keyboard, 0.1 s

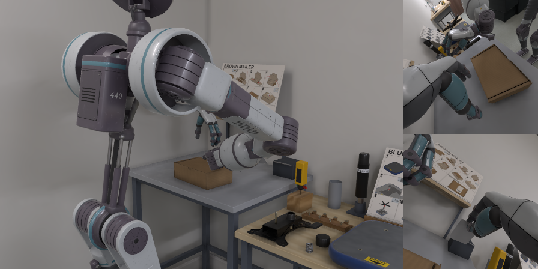R 227 481 1933, 62 50 60, 36 -87 34, 0, tips 22 53 152, 30 67 154, 6 70 154. L 20 461 2087, -10 99 10, -68 -14 72, 100, tips 21 2 153, 30 -118 155, 6 -118 154. Base. Camera 637, 0 21 98, 100 0 0

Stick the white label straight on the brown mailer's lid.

R> a21 r2 s1 thumb 0 1 -1 middle 1 -1 -1
